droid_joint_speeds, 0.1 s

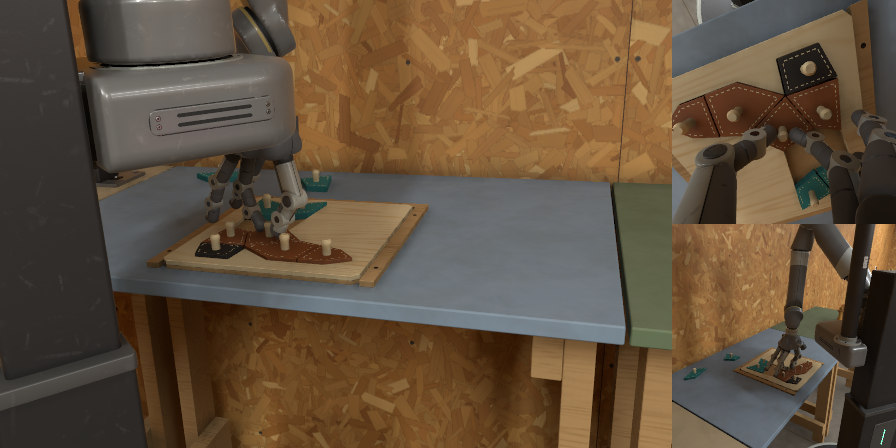R joints -40 35 6 143 -31 1 -31, 267 236 43, -2 5 -100, -28 96 5, 16, tips 0 -22 175, 30 96 175, 0 17 177, -30 108 170. Torso joints 880. Base. Camera -173 -687 366, 49 81 -31, 85 -53 -5

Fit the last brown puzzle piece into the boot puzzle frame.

[0.00, 0.00, 0.00, 0.00, 0.00, 0.00, 0.00, 0.85, 0.000, 0.000, 0.000, 0.000, 0.072, -0.041, 0.000, 0.009, 0.000, 0.000, 0.043, -0.030, 0.000, 0.000, 0.000, 0.00]
